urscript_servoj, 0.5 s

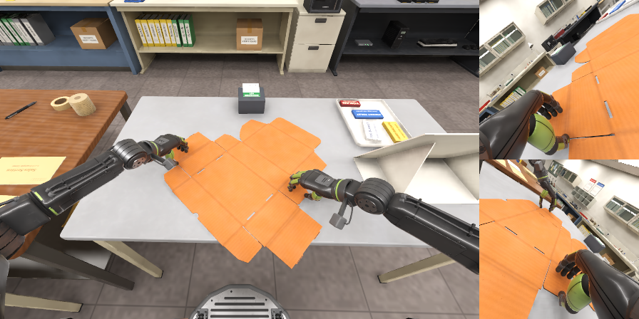R joints 19 62 -45 117 55 -32 1, 424 -192 798, 17 16 -97, 70 67 24, 31, tips -3 30 120, 21 77 125, 4 76 125, -12 77 122, -28 79 109. L joints 46 49 -62 91 44 -34 24, 583 218 802, 23 -10 -97, -89 38 -25, 42, tips 13 -19 124, 21 -76 125, 4 -76 125, -12 -77 122, -28 -79 109. Torso joints 399. Base. Head 0 50. Camera 99 -1 1363, 64 0 -77, 0 -100 0
servoj([0.3393, 1.0889, -0.7919, 2.0342, 0.9626, -0.5553, 0.0166]) # right
rq_move(172) # right
set_thumb([-0.003, 0.030, 0.120]) # right
set_index([0.021, 0.077, 0.125]) # right
set_middle([0.004, 0.076, 0.125]) # right
set_ring([-0.012, 0.077, 0.122]) # right
set_little([-0.028, 0.079, 0.109]) # right
servoj([0.7969, 0.8565, -1.0755, 1.5815, 0.7642, -0.5866, 0.4133]) # left
rq_move(143) # left
set_thumb([0.013, -0.019, 0.124]) # left
set_index([0.021, -0.076, 0.125]) # left
set_middle([0.004, -0.076, 0.125]) # left
set_ring([-0.012, -0.077, 0.122]) # left
set_little([-0.028, -0.079, 0.109]) # left
set_torso([0.399])
set_base([0.000, 0.000, 0.0000])
set_head([-0.0001, 0.8737])

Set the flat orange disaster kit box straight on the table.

servoj([0.3409, 1.0848, -0.7853, 2.0175, 0.9566, -0.5495, 0.0222]) # right
rq_move(141) # right
set_thumb([0.015, 0.018, 0.124]) # right
set_index([0.021, 0.076, 0.125]) # right
set_little([-0.027, 0.079, 0.109]) # right
servoj([0.7785, 0.8699, -1.0777, 1.5988, 0.7625, -0.5725, 0.4120]) # left
rq_move(123) # left
set_thumb([0.016, -0.011, 0.124]) # left
set_middle([0.004, -0.077, 0.125]) # left
set_little([-0.027, -0.079, 0.109]) # left
set_base([-0.001, 0.000, 0.0000])
set_head([0.0018, 0.8734])
